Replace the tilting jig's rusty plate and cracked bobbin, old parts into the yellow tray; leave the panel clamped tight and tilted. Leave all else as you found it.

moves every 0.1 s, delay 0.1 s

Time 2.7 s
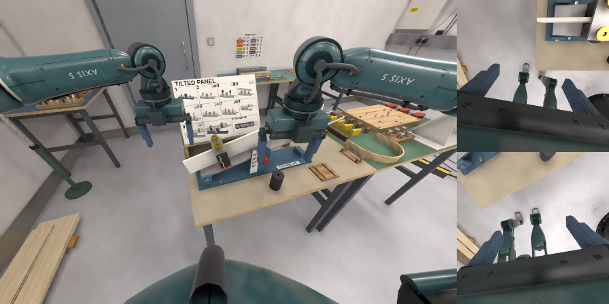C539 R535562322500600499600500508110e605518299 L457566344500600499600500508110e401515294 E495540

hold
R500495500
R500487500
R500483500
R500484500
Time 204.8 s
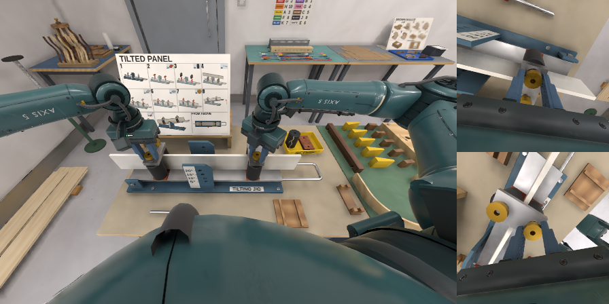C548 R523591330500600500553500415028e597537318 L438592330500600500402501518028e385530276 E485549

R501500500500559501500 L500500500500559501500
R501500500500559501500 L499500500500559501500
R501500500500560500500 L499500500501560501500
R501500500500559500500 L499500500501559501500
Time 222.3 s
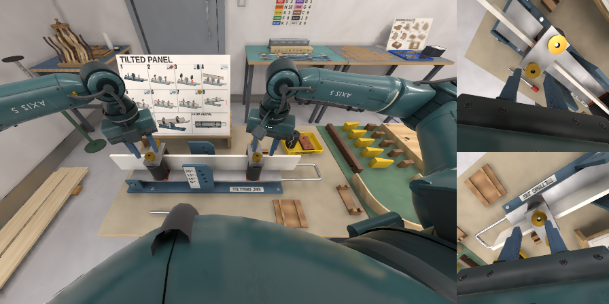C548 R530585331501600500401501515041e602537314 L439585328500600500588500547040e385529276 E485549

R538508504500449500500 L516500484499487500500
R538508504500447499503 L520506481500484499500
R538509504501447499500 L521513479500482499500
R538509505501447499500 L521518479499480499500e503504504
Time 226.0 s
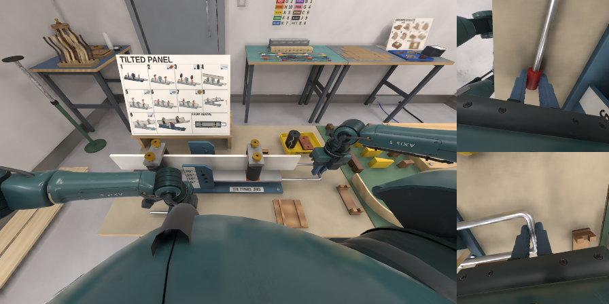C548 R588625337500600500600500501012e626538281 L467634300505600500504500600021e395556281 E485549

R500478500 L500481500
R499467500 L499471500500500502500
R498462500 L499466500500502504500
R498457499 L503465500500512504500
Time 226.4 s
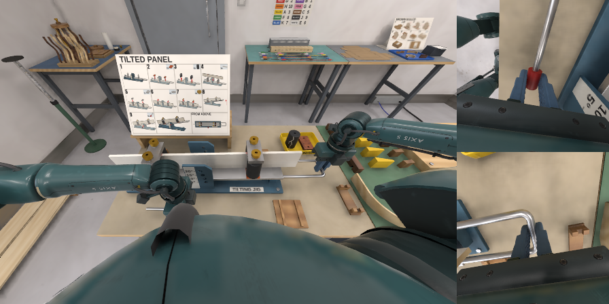C548 R587616337501600500600499501012e627536278 L466622300502600500505500600021e394550282 E485549

R497458499 L506470499500522502500
R497462499 L508476494500530501500
R496464499 L510483488500536501500e506484508
R496464499 L511489482500538500500e507488507
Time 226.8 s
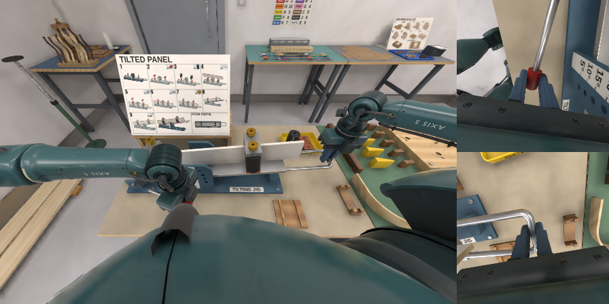C548 R586601336500600499600500501012e628534276 L470612298500600500546500589021e396542285 E485549

R495463499 L511493478500539500500e509491507
R494463499 L510496476500539500500
R494464499 L510497477500539500500
R493464499 L511499483500539501500
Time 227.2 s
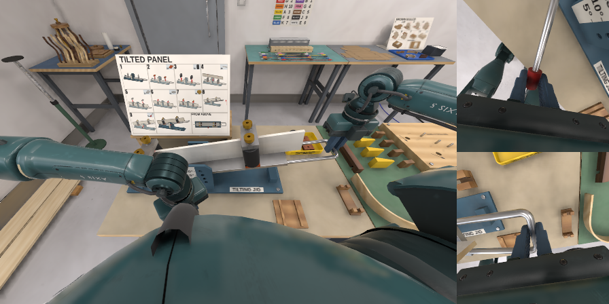C548 R583588337500600499600500501012e628533276 L474610288500600500588500548021e400539288 E485549

R493464499 L510499490500537501500
R493467499 L508499495500531500500
R494472499 L506499497500523500500
R496481499 L503500498500512500500
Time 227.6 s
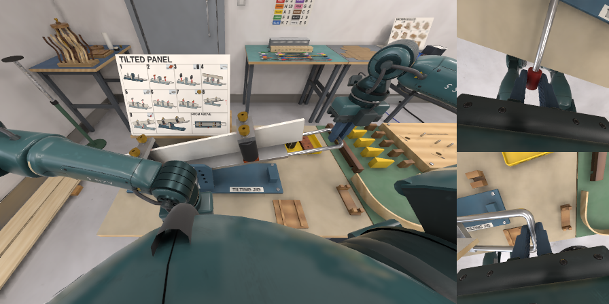C548 R580577337501600499600499501012e627533279 L478610286500600500600500503021e405538291 E485549

hold
L500500499
hold
L500499499501500500500
hold
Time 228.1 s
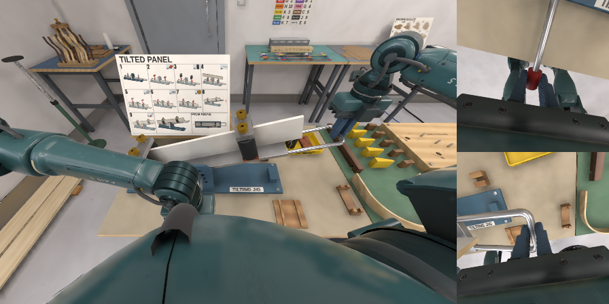C548 R580576337500600499600500501012e627533279 L478610286500600500600500499021e405538291 E485549

L500499500
L500500502
L499500504
L499499504
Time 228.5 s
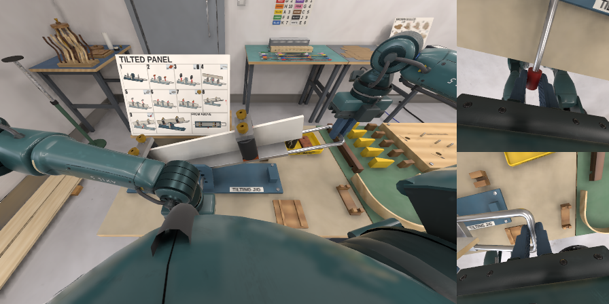C548 R580576337500600499600500501012e627533279 L478610287500600500600500499021e405537291 E485549

L500499504
L500499504
L500499504
L500499505
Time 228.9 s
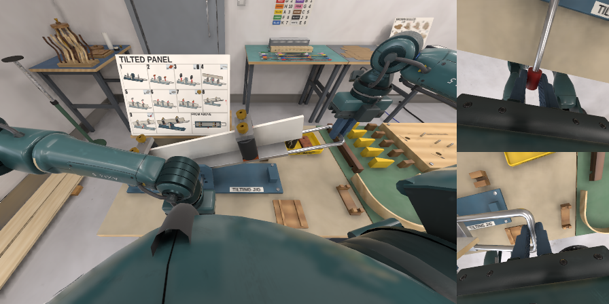C548 R580576337500600499600500501012e627533279 L478610289500600500600500499021e405537291 E485549

L500500504
hold
hold
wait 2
L499499498
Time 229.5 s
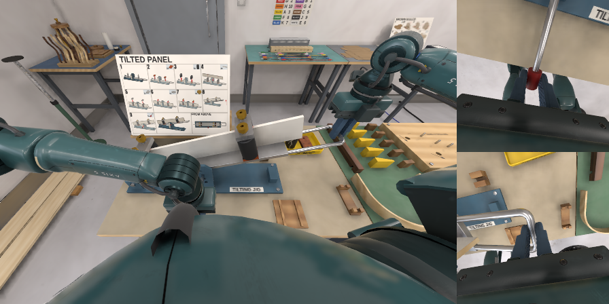C548 R580576337500600499600500501012e627533279 L479610290500600500600500500021e405537291 E485549

hold
L499499498
hold
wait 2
L500499512
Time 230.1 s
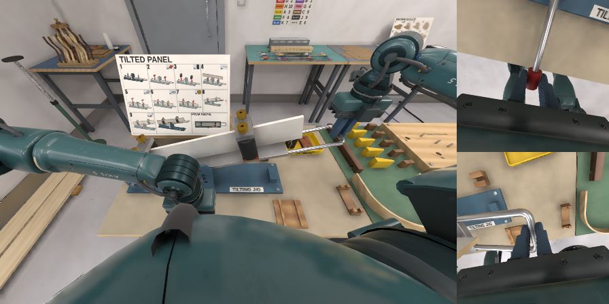C548 R580576337500600499600500501012e627533279 L478610290500600500600500499021e405537291 E485549

L500499525
L500499533
L500499534
L499499531
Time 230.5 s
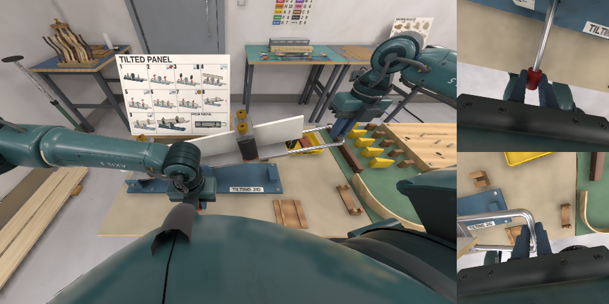C548 R580576337500600499600500501012e627533279 L479610301500600500600500499021e406537292 E485549

L499499526
L500499519
L500499514
L500499512
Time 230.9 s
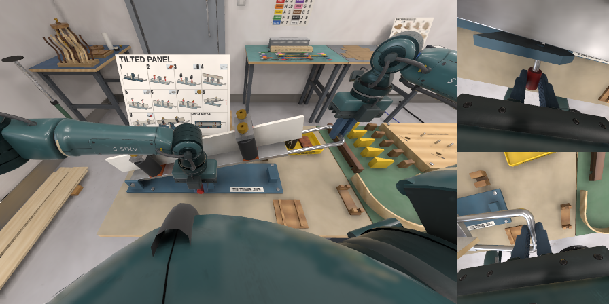C548 R580576337500600499600500501012e627533279 L479610312500600500600500499021e408537293 E485549

L499499511
L499499511
L500499510
L500499505
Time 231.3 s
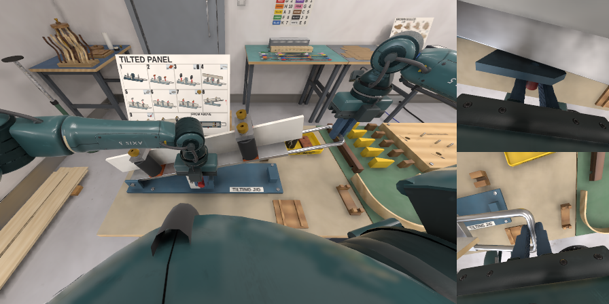C548 R580576337500600499600500501012e627533279 L479610317500600500600500499021e409537294 E485549

hold
hold
L499499500
L499499501
L500499502
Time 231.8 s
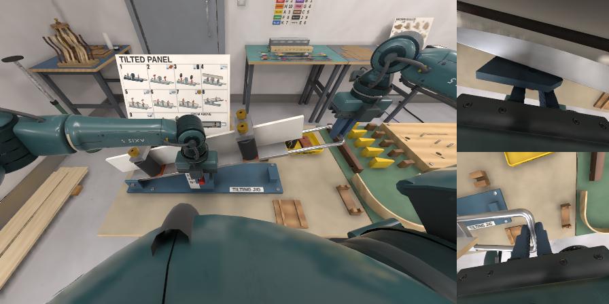C548 R580576337500600499600500501012e627533279 L479610318500600500600500499021e409537294 E485549

L500499503
R499494499500500500500 L500499499
hold
hold
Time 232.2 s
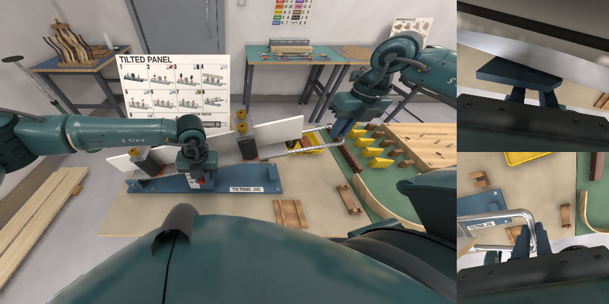C548 R580576337500600499600500501012e626533279 L479610318500600500600500499021e409537294 E485549

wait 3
R501498499
R502502499
R503505499
R503504499
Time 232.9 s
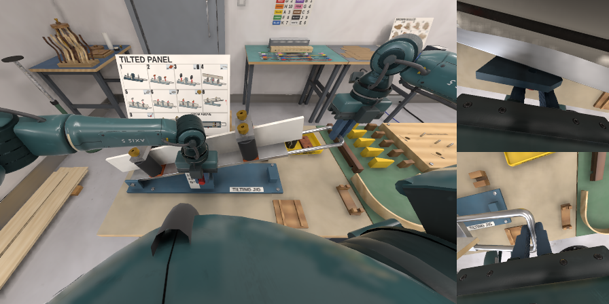C548 R581578337500600499600500501012e627533278 L479610318500600500600500499021e409537294 E485549

R502504499
R502503499
R502502499
hold
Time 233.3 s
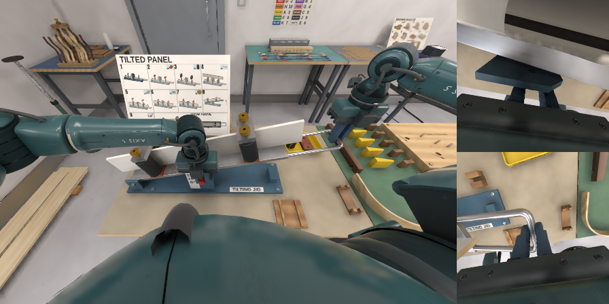C548 R582580337500600499600500501012e627533278 L479610319500600500600500499021e410537294 E485549

hold
R500495500500500500500 L500499500
hold
hold
hold
R500494499
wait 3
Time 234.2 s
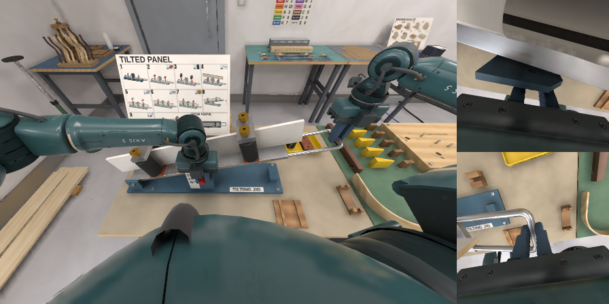C548 R581580337500600499600500501012e627533278 L479610318500600500600500499021e409537294 E485549

R500494499 L500499499
hold
hold
hold
R500499499500500500530 L500500499500500500521
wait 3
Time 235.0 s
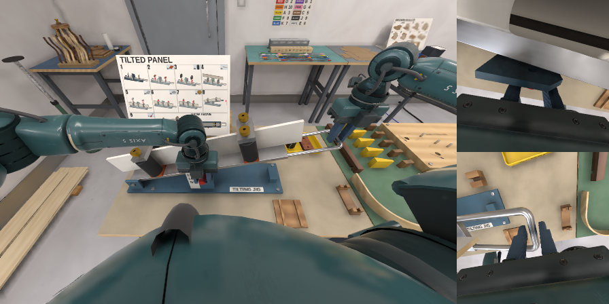C548 R581579337500600500600500501030e627533278 L479610319500600500600500499041e410537294 E485549

hold
hold
L500498500
R501493500 L499490500
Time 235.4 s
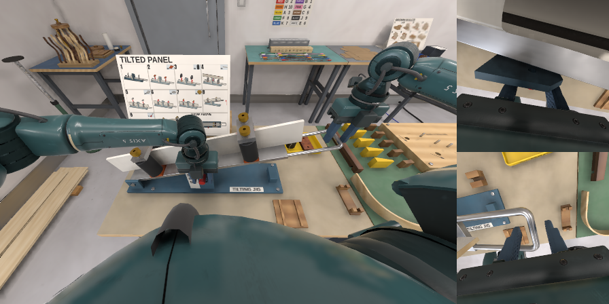C548 R581580337500600499600500501042e627533278 L479610319500600500600500499042e410537294 E485549

R502485500500500499506 L499480500500500500504
R508479499501500498500 L500475496
R516477498503500497512 L500474491500500500515
R528479496506500495500 L500478483
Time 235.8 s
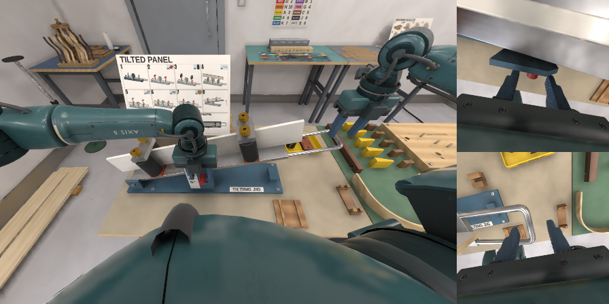C548 R585571336502600502600498501057e628533277 L479600317500600500600500499055e408532293 E485549

R538483495508500492517 L500481475500500500519
R544484494508500491500 L500483469
R546484494509500491512 L500484466500500500513
R538487495508500492500 L500488472
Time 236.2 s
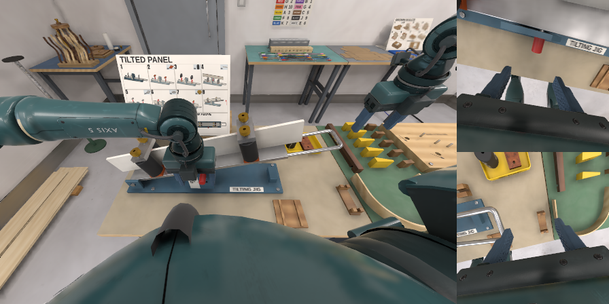C548 R603564334514598514599486500080e631530263 L478592304500600500600500499080e405528291 E485549

R528490496506500494500 L500491480
R515495498 L500495490
Re500503499
R500500501500501499500 L500500500
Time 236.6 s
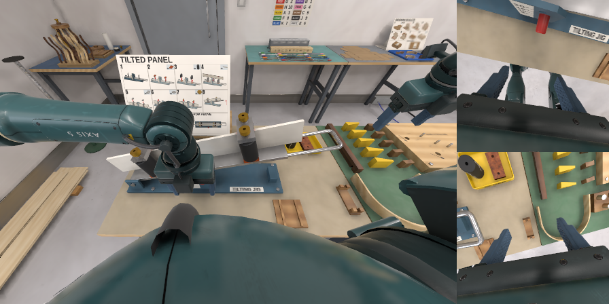C548 R611561333519596519598481500080e631530257 L478589299500600500600500499080e404526291 E485549

hold
hold
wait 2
L500500501
hold
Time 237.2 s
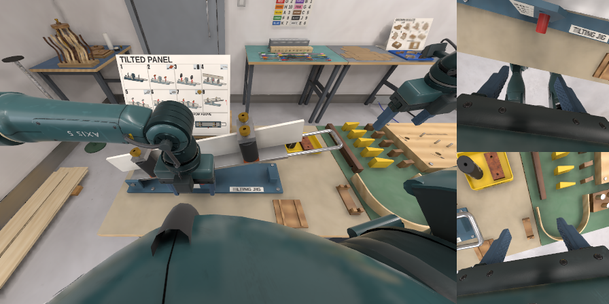C548 R611561333520596519598480499080e631530258 L478589299500600500600500499080e404526291 E485549

L500500501
hold
hold
hold
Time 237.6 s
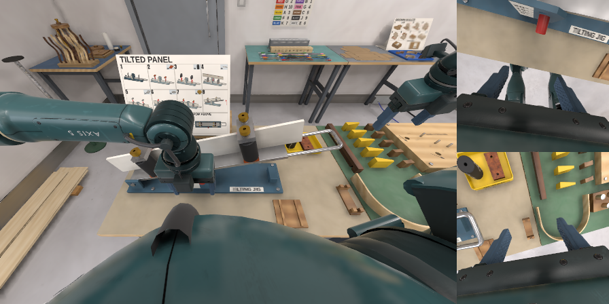C548 R611561333520596519598480499080e631530258 L478589299500600500600500499080e404526291 E485549

hold
hold
hold
hold
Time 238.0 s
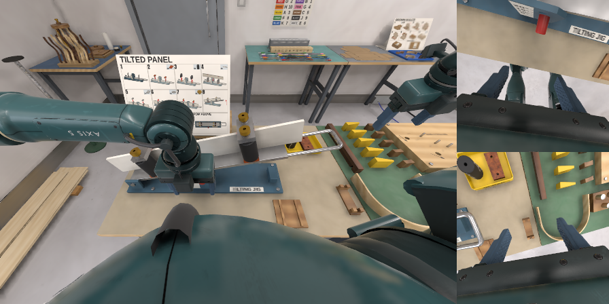C548 R611561333520596519598480499080e631530258 L478589299500600500600500499080e404526291 E485549

done
